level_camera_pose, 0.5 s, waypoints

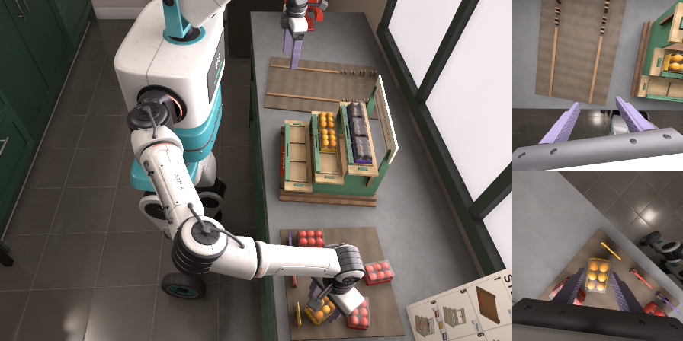R 206 951 305, 0 100 0, -59 0 80, 63. L 150 787 1121, 0 100 0, 21 0 -98, 86. Base. Camera 1816, 3 79 61, 100 -4 0
R551738326500600500441500580063 L537697530500600500521500402086 B500500500

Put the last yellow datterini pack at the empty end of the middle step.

R552739326500600500441501580053
